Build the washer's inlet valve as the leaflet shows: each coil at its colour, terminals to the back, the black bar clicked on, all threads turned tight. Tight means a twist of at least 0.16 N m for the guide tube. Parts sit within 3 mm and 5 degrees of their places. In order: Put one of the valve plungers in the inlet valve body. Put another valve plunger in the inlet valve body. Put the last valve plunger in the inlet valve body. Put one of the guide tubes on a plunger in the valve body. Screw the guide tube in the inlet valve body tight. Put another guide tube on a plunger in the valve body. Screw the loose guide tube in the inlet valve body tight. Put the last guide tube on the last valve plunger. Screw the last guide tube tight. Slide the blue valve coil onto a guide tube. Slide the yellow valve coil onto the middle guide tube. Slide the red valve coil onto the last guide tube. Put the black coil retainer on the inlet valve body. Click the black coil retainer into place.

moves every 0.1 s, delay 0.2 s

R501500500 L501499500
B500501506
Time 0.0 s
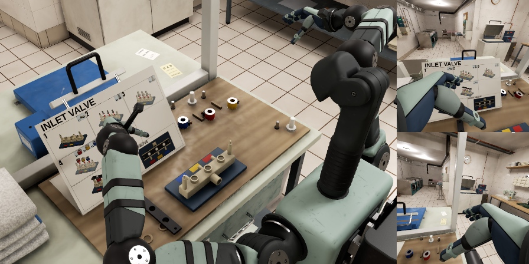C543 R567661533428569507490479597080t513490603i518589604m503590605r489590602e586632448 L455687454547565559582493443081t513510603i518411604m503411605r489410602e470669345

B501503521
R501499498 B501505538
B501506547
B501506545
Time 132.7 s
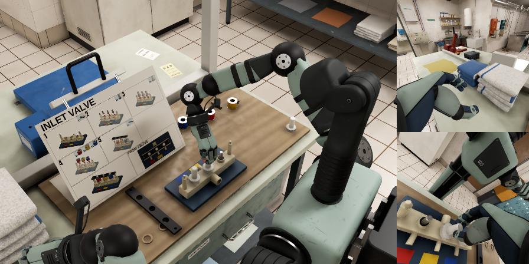C543 R507737474500600500522500403010t510528604i520550606m505550605r491534552e565655490 L418697372468571563589500546044t513489604i519433605m505432605r492467556e486687304

R502499501500551501500t506514496r500500498
R502499501500551501500e538497511
R502499501500551501500
R502499501500551500500r500501498e524494500
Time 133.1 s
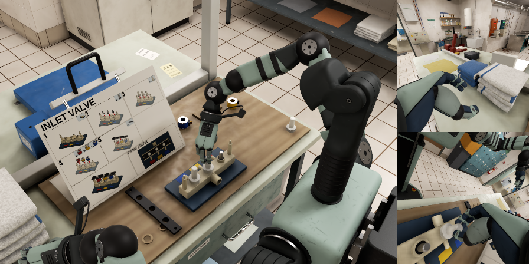C543 R508737474500600500449500414010t511528604i520551606m505550605r491534550e582653497 L418697372468571563589500546044t513489604i519433605m505432605r492467556e486687304

R502499500500551500500
R502499500500550501500
R502499500500550501500
R502499500500550500500e473475462
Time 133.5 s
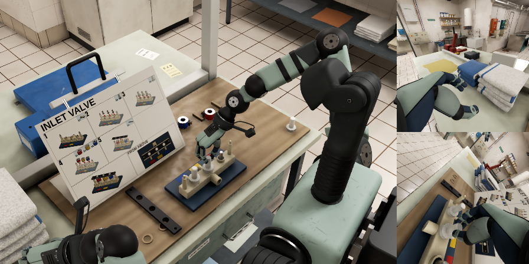C543 R508738474501600500407500464010t512528604i520551606m505550605r491535548e589651496 L418697372467571563589500546044t513489604i519433605m505432605r492467556e486687304

R501499499500551500500e464484465
R501499499500551500500e458490463
R501499499500550501500
R501500499500550500500
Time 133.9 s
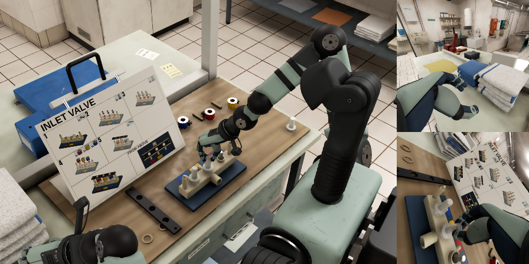C543 R508738474501600500407501538010t512528605i520551606m505549605r491535547e579642482 L418698372467571563589500546044t513489604i519433605m505432605r492467556e486687304

R501500499500551500500
R501500500499551500500
R501500500499544501500
R501500500500533501500
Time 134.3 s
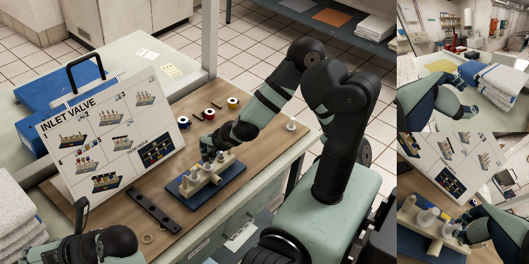C543 R508737474501600501467499594010t512527605i520551606m505549605r491535547e558641459 L418698372467571563589500546044t513489604i519433605m505432605r492467556e486687304

R501500500500519500500
R501500500499508500500t506515495i498490496m500494497r500501499
hold
hold
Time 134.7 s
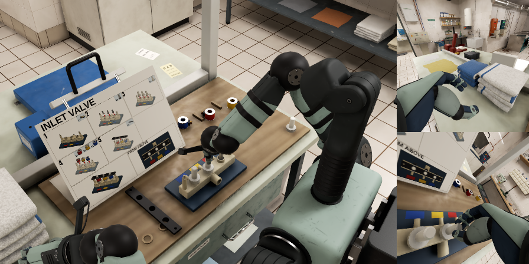C543 R508737474500600501507499600010t512527605i520550606m505549605r491535547e553644455 L418698372467571563589500546044t513489604i519433605m505432605r492467556e486686304

R501500500500501500500t504510497i499494498m500496498
Rt501502500i500499500m500499500
R500500500500499500500t500499500i500501500m500501500
R501500500500494500500
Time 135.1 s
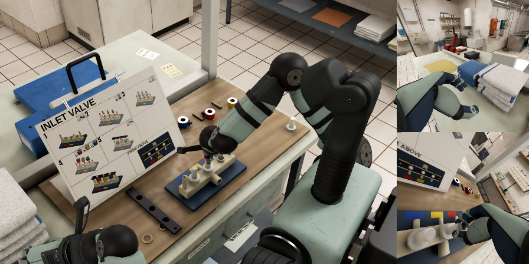C543 R508737474500600500509500600010t512527605i520550606m505550605r491536546e552644455 L418697372467571563589500546044t513489604i519433605m505432605r492467556e486686304

R501500500500476500500t501499500i499501500m500501500e512494512
R501501500500458500500m500501500
R502502501500450500500t500496500i500504500m500504500
R503502501500449500500t500493499i500507499m500508499r500499504
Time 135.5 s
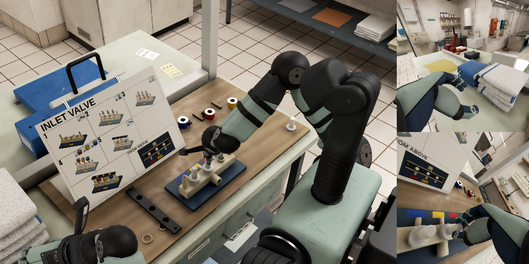C543 R507738474500600501494499600013t511525605i520552606m505551605r491536546e555643457 L418698372468571563589500546044t513489604i519433605m505432605r492467556e486687304

R502505500500450500500t501490499i500509499m500511499
R501508501500451500500t501490500i500510500m501511500r500500505
R502509501500452500500t501492500i500509500m501509500r500499505
R502509502500454501500i500506500e536531558
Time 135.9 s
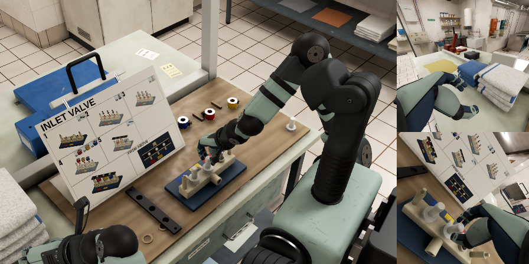C543 R508739474501600500427500568027t512519604i520558605m505559605r491535549e569640473 L418697372467571563589500546044t513489604i519433605m505432605r492467556e486687304

R502509502501467501500m500502500r500499503e523527540
R502509501501486500500
R501508499
R500506498
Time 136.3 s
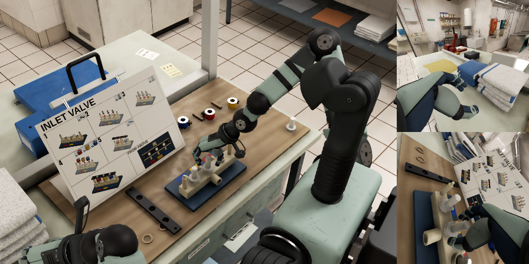C543 R508744475500600500400500510043t513512604i520567605m505568605r491534555e582652495 L418697373467571563589500546044t513489604i519433605m505432605r492467556e486687304

R501505499
R502503501
hold
hold
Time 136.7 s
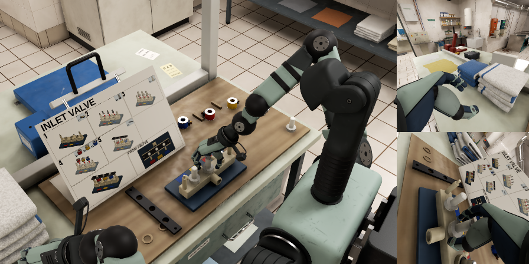C543 R508747474500600501400500509043t513511604i520567605m505568605r491534555e581653496 L418698372467571563589500546044t513489604i519433605m505432605r492467556e486687304

R501500500
hold
hold
hold
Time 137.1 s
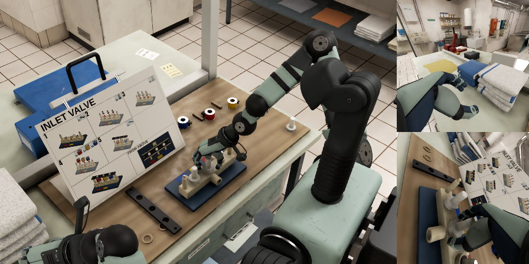C543 R508747474500600500400500509043t513511604i520567605m505568605r491534555e580653496 L418697372467571563589500546044t513489604i519433605m505432605r492467556e486687304

R501500499t500501500i500499500
R501501498500501500500t500505500i500496500m500496500
R501501499500502500500i500495500
Rt500505500i500495500m500496500
R502499500500502501500t500504500i500495500m500496500
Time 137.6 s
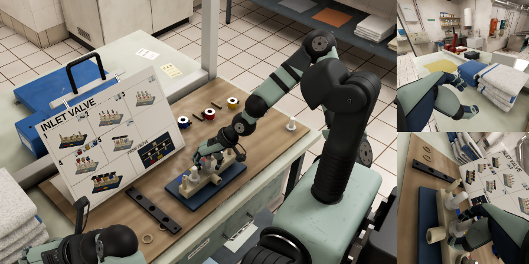C543 R508747474500600501401500510039t513514604i520565605m505566605r491534555e579653495 L418697372467571563589500546044t513489604i519433605m505432605r492467556e486687304

Rt500504500i500495500m500496500
R501499500500502500500t500498500i500495500m500496500
R501500500500503500500i499500500m500498500
R501500500500506500500t501509498i499496499m500497499
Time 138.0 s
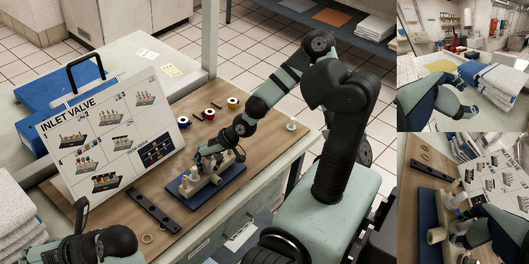C543 R508747474500600501401500513031t513517604i520560606m505561605r491534555e579652495 L418698372467571563589500546044t513489604i519433605m505432605r492467556e486687304

R502500500499510500500t502520496i499491498m500493498r500500497
R502499500500512500500t502526492i499487496m500489496
R502499500500513500500t502524493
R501499500500513500500t503524493i498486497m499487496r500500498
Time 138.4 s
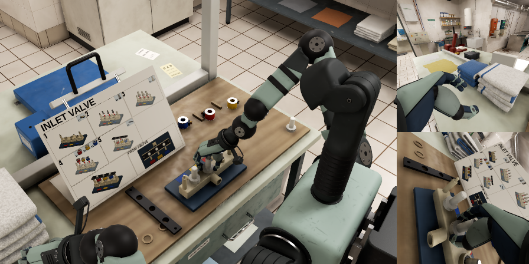C543 R508748474500600500403500524028t512519604i520559605m506560605r491534554e575650491 L418698372467571563589500546044t513489604i519433605m505432605r492467556e486687304

R501499500500512500500i498487497r500500498
R502499501500509501500r500500498
R502500501500506500500t506525492r500500498
R502500501500505500500
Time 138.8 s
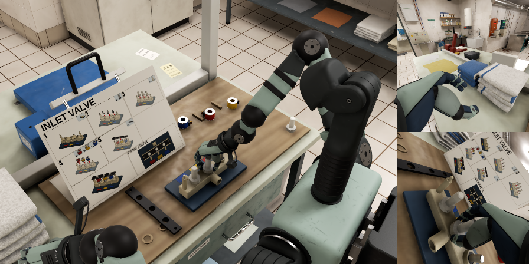C543 R507747474500600500408500540027t510519604i520557605m506560605r492534551e571647486 L418698372467571563589500546044t513489604i519433605m505432605r492467556e486687304

R502500501500504500500t507525492m499487495r500501498
R502500501500504500500
R502500501500505500500
R502500500500505500500
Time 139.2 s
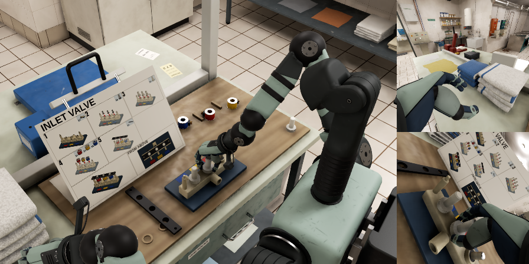C543 R507747474500600500412500547027t510519604i521557605m505560605r491535549e569646483 L418698372467571563589500546044t513489604i519433605m505432605r492467556e486687304

R502499500500504500500t508525492r500501499
R502500500500504500500
R502500500500505500500
R502499500500505500500
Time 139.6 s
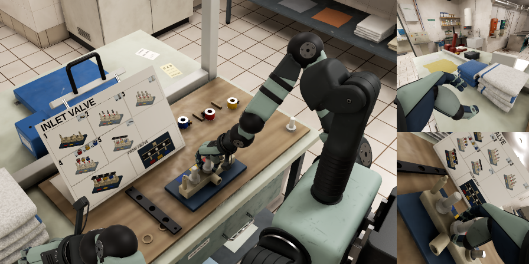C543 R507747474500600500415500552026t510519604i521557605m505560605r491536548e567646480 L418698372467571563589500546044t513489604i519433605m505432605r492467556e486687304

R502500500500505500500
R502500500500505500500
R503500500500504500500t509525492
R503500500500504500500
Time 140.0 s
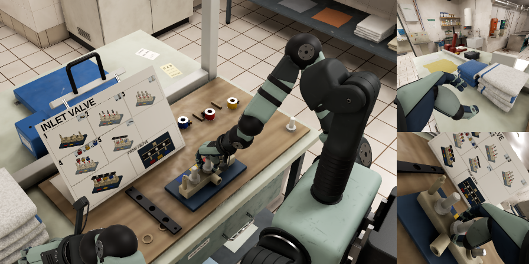C543 R507747474500600500419500558026t510519604i521557605m505560605r491536547e565645478 L418698372467571563589500546044t513489604i519433605m505432605r492467556e486687304

R503500500500505500500
R502500500500505500500
R502500500500505500500
R503500500500505500500t510525492
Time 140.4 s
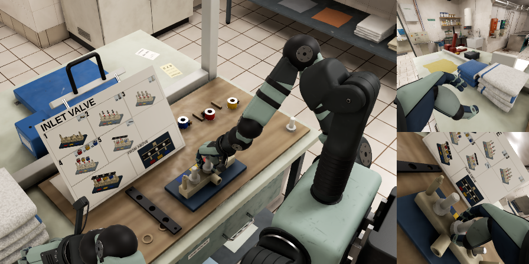C543 R507747474500600501422499563026t511520604i521557605m505560605r491536547e563645475 L418698372467571563589500546044t513489604i519433605m505432605r492467556e486687304

R503500500499505500500
R502500500499505500500
R502500500500505500500
R502499500500500500500
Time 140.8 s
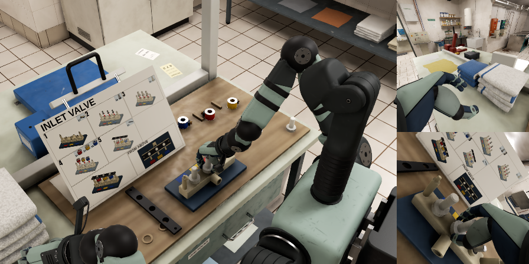C543 R507747474500600500426500567026t512520604i521557605m505561605r491536547e562645474 L418698372467571563589500546044t513489604i519433605m505432605r492467556e486687304

Ri497487496m499486495
hold
hold
hold
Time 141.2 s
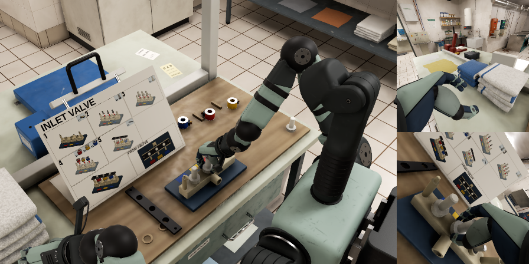C543 R507747474500600500426500568026t512520604i520557605m505561605r491536547e562644474 L418698372467571563589500546044t513489604i519433605m505432605r492467556e486687304

Rt508521494i498489497m500488496
Rt503509498i499495499m500495499
Rt500499500i500501500m499500500
Rm499500500
Rt501499500m500501500
Ri500501500
Rt501498500i500502500m500502500
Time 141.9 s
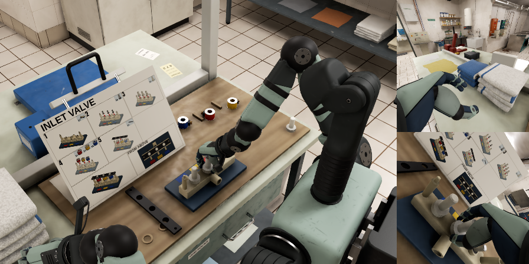C543 R507747474500600500426500568030t512518604i521560606m505563605r491536547e562644473 L418698372467571563589500546044t513489604i519433605m505432605r492467556e486687304

Rt500494500i500507500m500505500r500499502
Rt500493500i499509499m500508499r500499504
Ri499506500m500505500r500498505
Rm500501500r500499505
Rt500499500i500499500m500498500r500499504
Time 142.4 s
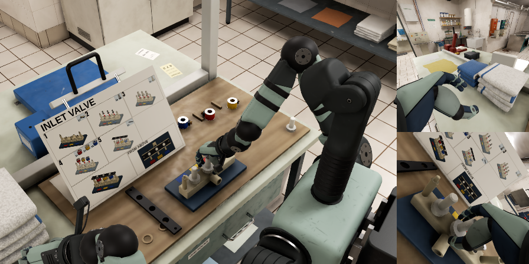C543 R508747474500600500427500568045t512512604i520568605m505570605r492535551e562644473 L418697372467571563589500546044t513489604i519433605m505432605r492467556e486687304

Ri500499500r500500503
hold
hold
R501486500
R501471501
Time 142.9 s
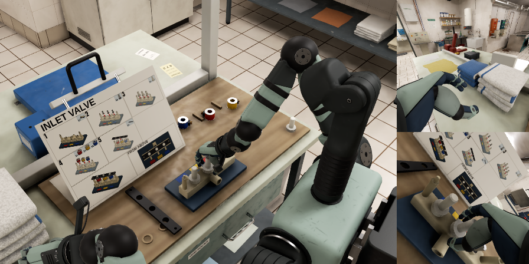C543 R507747474500600500427500568045t512511604i520568605m505568605r492534555e562644473 L418698372467571563589500546044t513489604i519433605m505432605r492467556e486687304

R502458502
R503453503
R503468502e524488492
Re508492486
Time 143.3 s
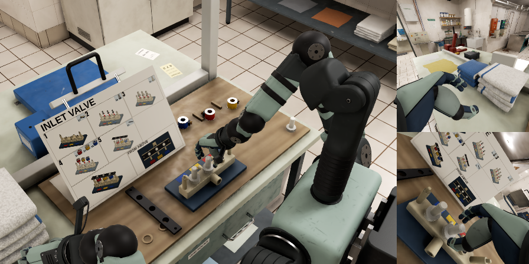C543 R507734474500600500427500568045t512511604i520568606m505568605r492534555e575637472 L418698372467571563589500546044t513489604i519433605m505432605r492467556e486687304

R500497503500499500500t500502500i500498500m500499500e502494486
R501489513500496500500t500505500i500495500m500495500e513498505
R504481526500493500500e526500517
R508486542500488500500t500501500i500499500m501500500
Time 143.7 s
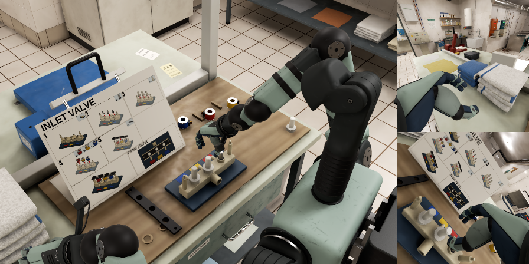C543 R507728475500600500426500568044t512511604i520567606m505568605r492534555e578635468 L418698372467571563589500546044t513489604i519433605m505432605r492467556e486687304

R509494554500484501500t501508499i500496499m500497499r500500499
R509500562500483500500t500501500i500499500m500499500r500499500
R508503564501483500500t500504500i500497500m500497500r500499500
R510504563501482500500t500498500i500501500m500500501r500500501
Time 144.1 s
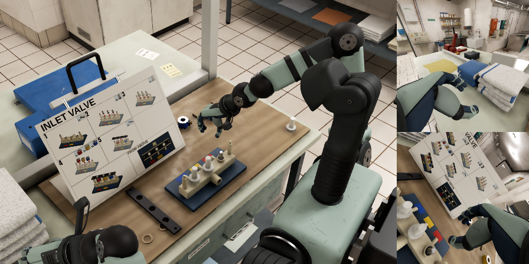C543 R509723491499600500416500554035t513516604i520563605m505565605r492534555e591638480 L418697372467571563589500546044t513489604i519433605m505432605r492467556e486686304

R515504561501480500500
R525504557501478500500t500498500
R535506552501477500500
R545508542501477500500
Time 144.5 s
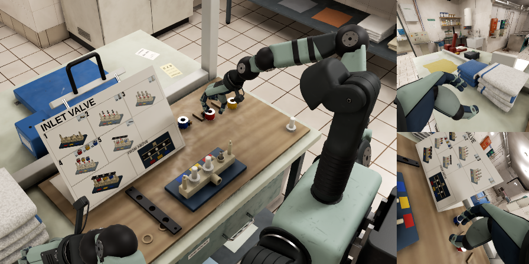C543 R513725519500600499404500529033t513517604i520562605m505563605r492534556e601649495 L418698372468571563589500546044t513489604i519433605m505432605r492467556e486687304

R553509530501477500500
R559509517500477500500
R560509506500480499500
R545507499501486499500
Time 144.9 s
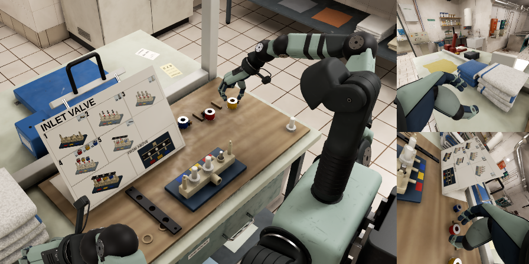C543 R531728537499600500400499495034t513516604i520563605m505563606r492534556e612658501 L418697372467571563589500546044t513489604i519433605m505432605r492467556e486687304

R529505497501491499500e499488491
R522503496500493499500e489481489
R522502495500494499500e491485491
R522503496500494500500e495491494
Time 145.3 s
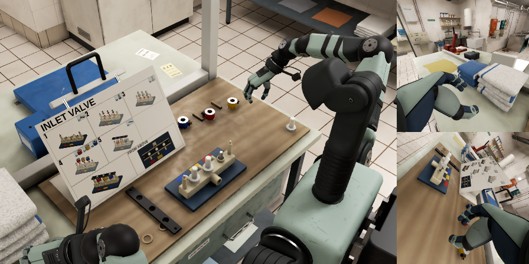C543 R552732539500600500404500471034t513516604i520563605m505563606r492534556e618655497 L419697372467571563589501546044t513489604i519433605m505432605r492467556e486687304

R529504496500492500500e495493495
R544507494500488500500e497494495
R552509492500486500500e497496497
R549509493500486500500e496499501
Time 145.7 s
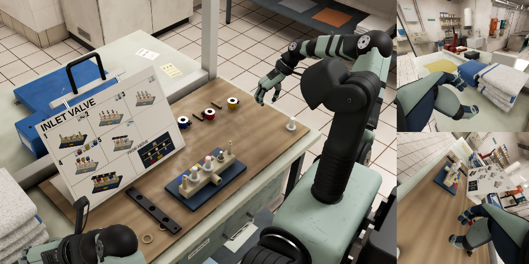C543 R562733537500600500407500462034t513516604i520563605m505563606r492534556e617652495 L418697372467571563589500546044t513489604i519433605m505432605r492467556e486687304

R538511495500489499500e494503505
R523516497499493499500e491507509
R511518498e490508511
R504515499e491506509
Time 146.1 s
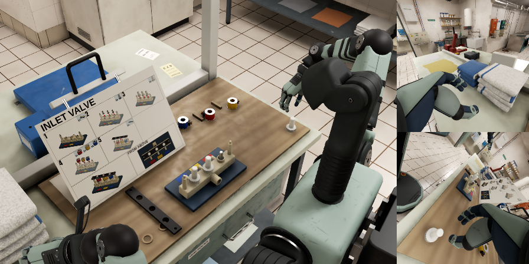C543 R582737535500600500416500446034t513516604i520563605m505563606r492534556e615651494 L419697372467571563589500546044t513489604i519433605m505432605r492467556e486687304

R501510499e493505506
R501505499e495503503
Re496501502
hold
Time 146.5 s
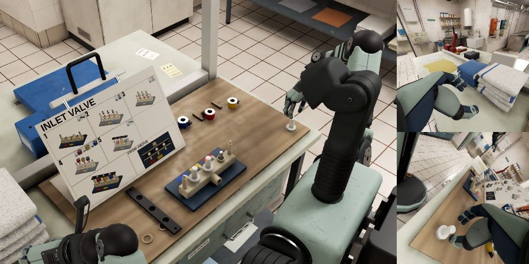C543 R584744534500600499418500443034t513516604i520563605m505563606r492534556e611654498 L418698372467571563589500546044t513489604i519433605m505432605r492467556e486687304

R500500499
hold
hold
hold
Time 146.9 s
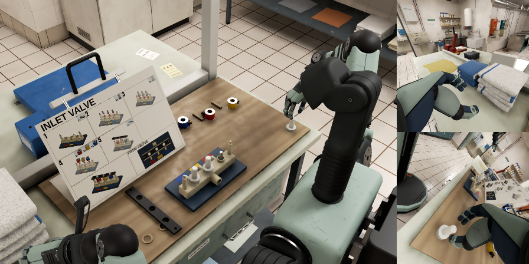C543 R584744534500600499418500443034t513516604i520563605m505563606r492534556e611654499 L418697372467571563589500546044t513489604i519433605m505432605r492467556e486687304

hold
R500499499
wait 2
R500506498501499501500
R499512498
R500513499
R500509499
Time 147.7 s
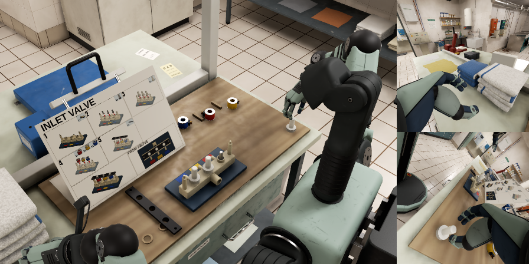C543 R584745534500600500418500443034t513516604i520563605m505563606r492534556e610655499 L418697372467571563589500546044t513489604i519433605m505432605r492467556e486687304

R501505499
R501502499
hold
Rt500501500i500499500m500498500
